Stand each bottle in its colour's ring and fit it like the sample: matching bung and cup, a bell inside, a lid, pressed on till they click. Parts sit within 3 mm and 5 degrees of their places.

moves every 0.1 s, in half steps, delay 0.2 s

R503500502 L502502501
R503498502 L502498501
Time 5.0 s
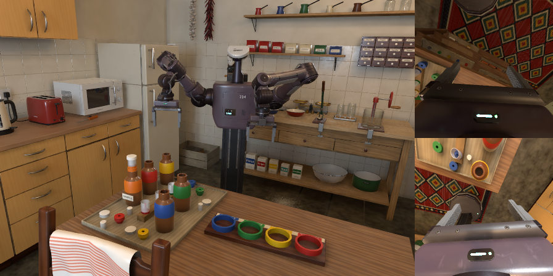C517 R455594596500600500400500508110e446520672 L569608591500600500600500492110e630529634

R501490503e505488493 L502490504e496488499
R501480503e503476495 L502480504e498476499
R502470504e505466493 L502470504e497466498
R502462504e506460495 L501462503e496460499
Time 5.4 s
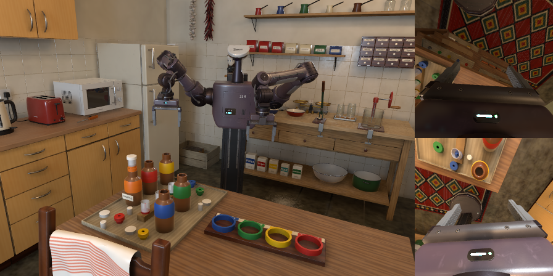C517 R455591596500600500400500508110e446517672 L569605591500600500600500492110e630526634

R502452501e509456494 L502454501e494456501
R502450501e510454492 L502452501e494456501
R503458502e507456493 L501458503e496458499
R502460504e506456495 L502460504e496458499
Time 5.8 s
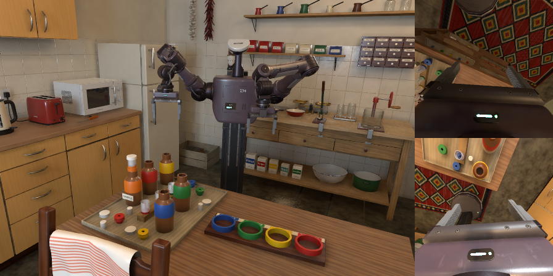C517 R455582596500600500400500508110e446511672 L569596591500600500600500492110e630519634

R502462504e505458493 L503464502e497460498
R503462502e505458493 L502462501e497460498
R502462501e506458492 L501462503e496458499
R501460503e507458493 L501460503e496456499
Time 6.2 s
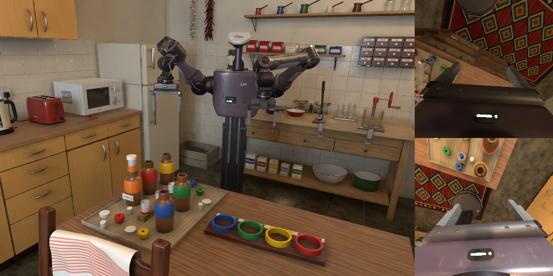C517 R455572596500600500400500508110e446499672 L569586591500600500600500492110e630508634

R502458504e506458495 L503460502e496458499
R502462504e505458493 L503462502e496460499
R503462502e505458493 L503462502e496460499
R503462502e506458492 L501462503e496460499
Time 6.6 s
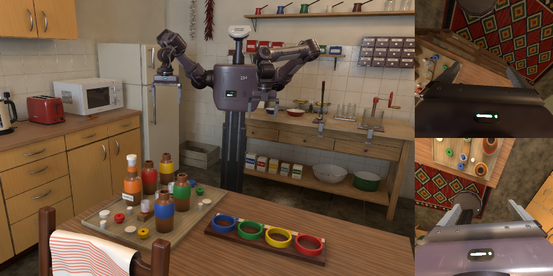C517 R455563596500600500400500508110e446490672 L569577591500600500600500492110e630499635

R501462503e505458493 L501462503e496460499
R501462503e505458493 L501462503e496458499
R503460502e505458493 L503462502e496458499
R503460502e507458493 L503462502e496458499
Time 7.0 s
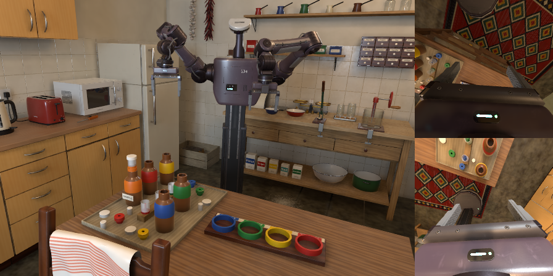C517 R455554596500600500400500508110e446481672 L569567591500600500600500492110e630489635

R502462504e507458493 L502462504e496460499
R502464504e505460493 L502464504e497462498
R502470504e503462492 L503470502e496464495
R502478501e501468491 L502480501e496470495
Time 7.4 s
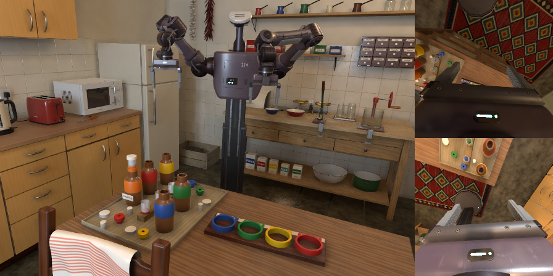C517 R455546596500600500400500508110e446474672 L569560591500600500600500492110e630483635

R502490501 L501490503e495482497
hold
R502500504 L503502502
hold
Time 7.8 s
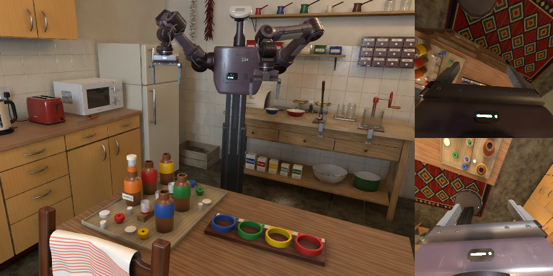C517 R455542596500600500400500508110e445468671 L569556591500600500600500492110e630477634

hold
hold
B501500498
B503501491
B507501482
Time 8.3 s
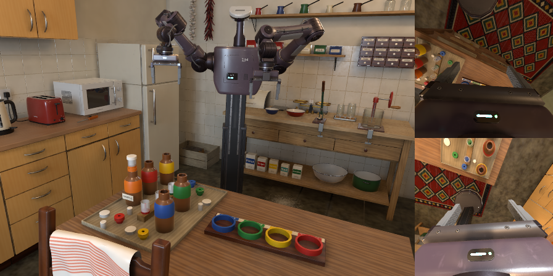C517 R455542596500600500400500508110e445468672 L569556591500600500600500492110e630477634

B511501474
B514502466
B516503458
B519503451
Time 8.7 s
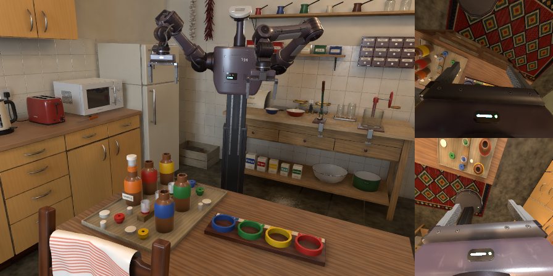C517 R448542599500600500401500514110e443468675 L562556587500600500599500486110e624477623

B522503445
B524503439
B526503434
B528503429
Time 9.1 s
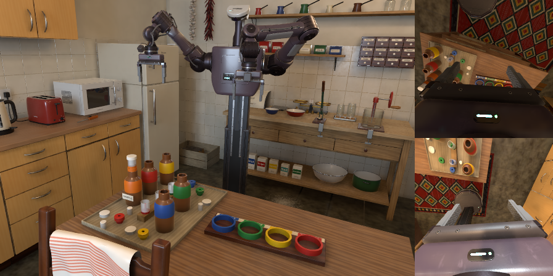C517 R434542606500600500404500528110e440468682 L545556578500600500596500472110e613477608

B530503426
B531503424
B531503422
L502500504 B531503420
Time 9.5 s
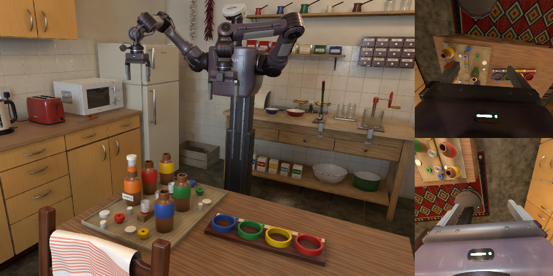C517 R414542621500600500412500548110e436468694 L516556569500600500588500452110e589477584

B531503421
B531503422
B530503424
B529503427
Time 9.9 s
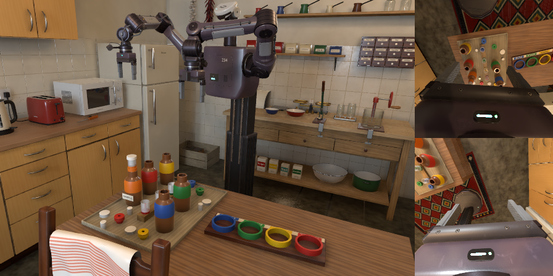C517 R394542646500600500429500570110e435468712 L478556568500600500571500430110e548477561

B527503431
B525503435
B523503441
B521503447
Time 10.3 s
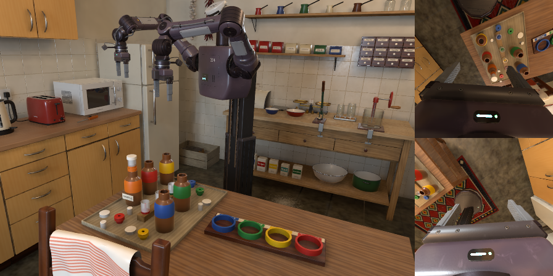C517 R383542669500600500446500584110e438468724 L447556575500600500554500416110e515477552

B518502454
B515502461
B512502469
B509502477
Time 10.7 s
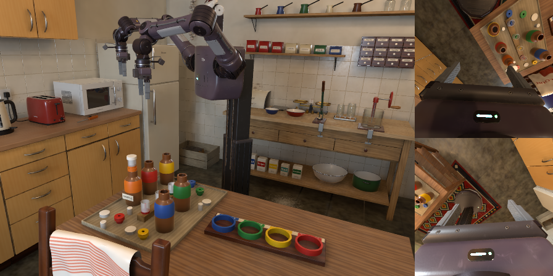C517 R379542686500600500459500591110e440468731 L429556583500600500541500409110e497477550

B506501486
B503500494
hold
hold
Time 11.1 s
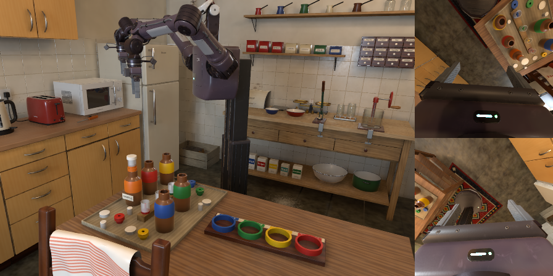C517 R377542694500600500466500594110e443468735 L420556588500600500534500406110e485477551

hold
hold
hold
L507508493500502500460
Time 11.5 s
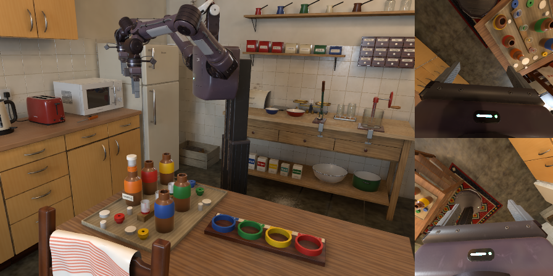C517 R378542694500600500466500594110e442468734 L420556588500600500534500406110e485477551

L517514485500506500460e512494496
L527522475502522497460e519488496
L536528466502540494500e518494491
L535530464500552493460e513498492
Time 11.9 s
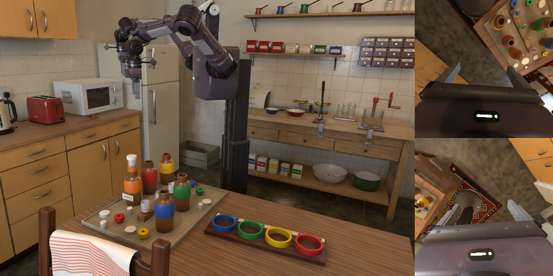C517 R377542694500600500466500594110e442468734 L421557587500600500532500405110e486476550

L532528464501558491471e508498496
L533528467500558490500e504496501
L533530467497560491500e503496502
L533528467497560491500e502494504
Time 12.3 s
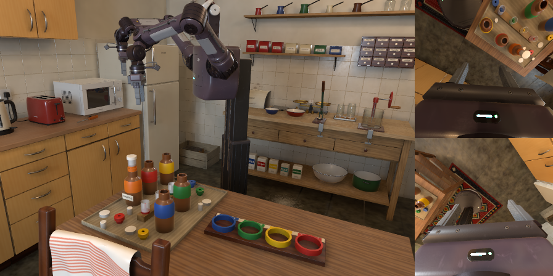C517 R378542694500600500466500594110e442468734 L429564578507600500489500401064e491475547

L533528467496560492500e502492504
L531528466495560494500e501500498
L532528464494560491500
L531530463493560493500
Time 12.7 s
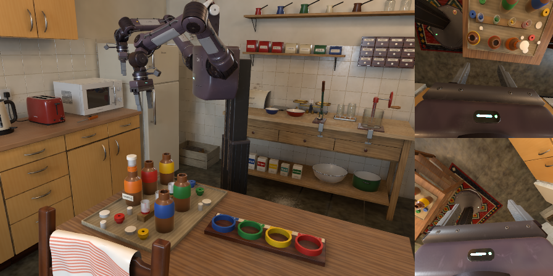C517 R377542694500600500466500594110e442468734 L435569572512599493451500413064e492474547

L528528463492560494500
L530528465492560494500
L530528465492560497500
L530528465491560499500
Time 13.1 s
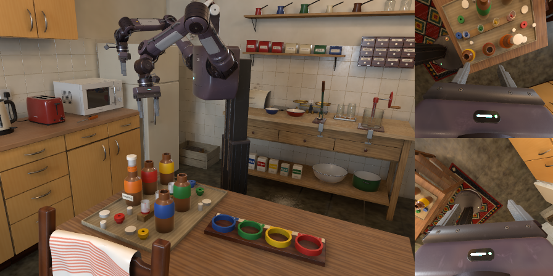C517 R377542694500600500466500594110e442468734 L442576563511598481414500449064e494475545

L530530465491558499500e525518474
L535536456491552499500e534536458
L541544448493546500500e549550447
L543546449496548499500e569570439
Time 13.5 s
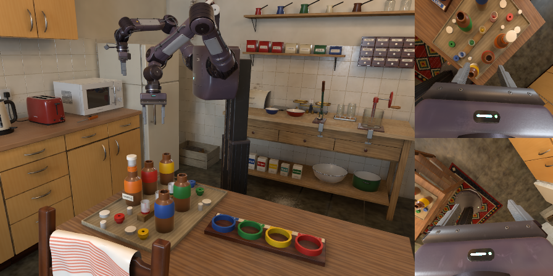C517 R378542694500600500466500594110e442468734 L447582556503596473401500488064e499477541

L539544454497554501500e591592436
L532536461496558502500e604606445
L527530468496560502500e611614463
L527528472497562501500e619620483
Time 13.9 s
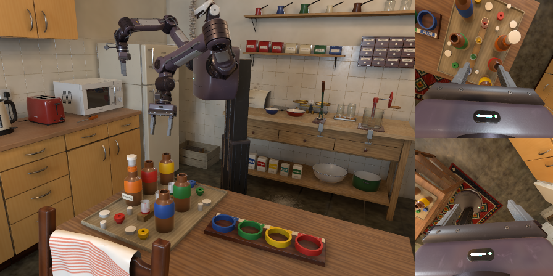C517 R377542694500600500466500594110e442468734 L456592544490595470405500531064e521499525

L525530474499562502500e624614508
L524530473498562503500e617596528
L523528474498562503500e605570539
L529530472498562503500e592538547
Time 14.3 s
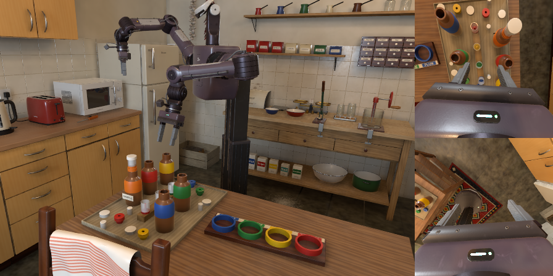C517 R378542694500600500466500594110e442468734 L462599537476594477430499571064e549525526

L525528474498562503500e572518540
L525528474498562503500
L527528475498562503500
L527528475499562504500
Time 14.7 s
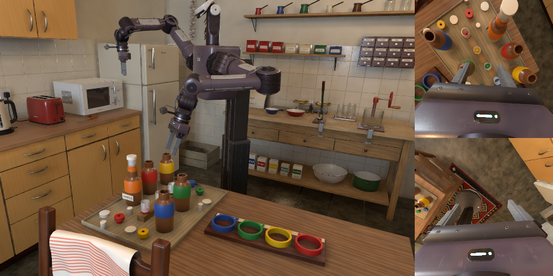C517 R378542694500600500466500594110e442468734 L467604531467594488464500593064e563530534

L529530476501562503500e511500508
L529528476501560503500
L528528478501556503500
L529528476501546503500e486492488
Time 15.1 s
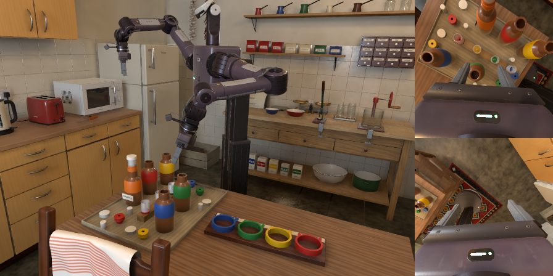C517 R378542694500600500466500594110e442468734 L474611525463593507516499599064e570531539

L528526478499534502500e490500493
L521518483499520502500e493498495
L513510492
L508506498498502499500
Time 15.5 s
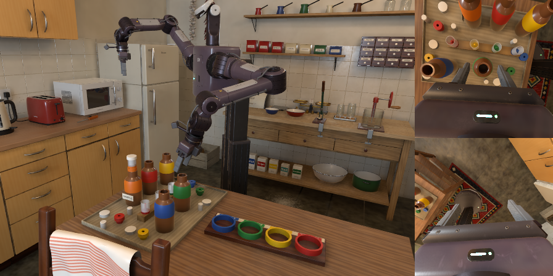C517 R378542694500600500466500594110e442468734 L480616519465592518546500589064e568530537

L503502499
L500502500500500500500
hold
hold
